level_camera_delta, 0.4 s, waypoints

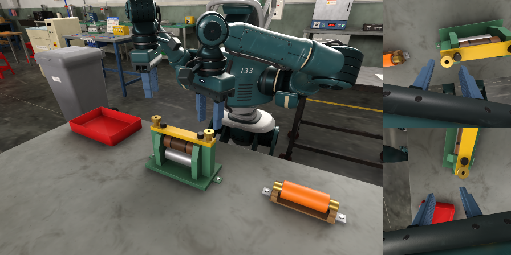R -121 225 617, 1 100 0, -15 0 -99, 47. L 38 259 488, 0 100 1, -62 -1 78, 46. Base. Camera 1294, -1 50 87, 100 2 0

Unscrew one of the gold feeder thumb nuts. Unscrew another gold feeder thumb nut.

R510525470500569501500 L500500500 B500500500
